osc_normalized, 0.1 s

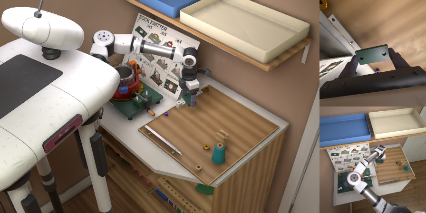R 733 -157 77, 0 0 -100, -58 -82 0, 80. Base. Camera -428 -785 1179, 62 42 -66, 55 -84 -2

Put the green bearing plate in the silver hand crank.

[-0.062, 0.110, 0.049, 0.005, 0.001, -0.176, -0.27, 0.000, 0.000, 0.000]
